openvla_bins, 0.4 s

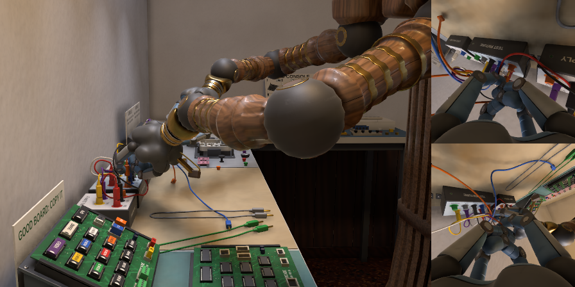R -94 -12 1305, -43 70 -57, 4 -61 -79, 0, tips 0 21 145, 10 0 174, 0 -23 105, -10 0 174. L -212 64 1241, -61 46 64, 24 88 -40, 0, tips 0 -20 150, 5 0 170, 0 23 108, -19 0 179. Base. Camera 383, 0 -98 -18

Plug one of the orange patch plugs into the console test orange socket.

128 128 128 128 128 128 0 128 129 127 128 128 128 128 128 128 128 128 128 128 131 128 128 128 128 0 128 128 128 128 128 128 128 128 128 128 128 128 128 128 128
